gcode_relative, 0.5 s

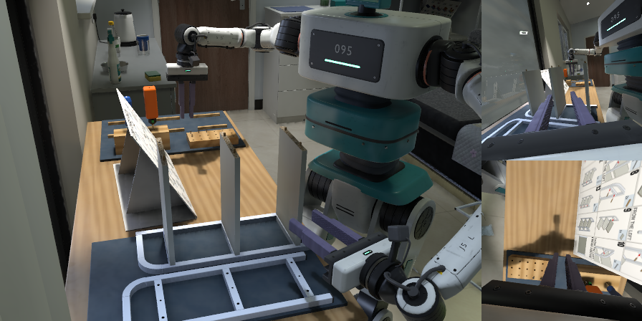R 210 -553 166, 5 -1 -100, 88 -47 5, 18. L 456 169 198, -17 -99 0, -99 17 1, 45. Base. Camera 1042 621 675, -61 -67 -43, -74 68 0

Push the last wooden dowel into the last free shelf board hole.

T1 G91 G1 X-66.3 Y-71.0 Z-59.9 A0.8 B2.5 C0.1 S18.3
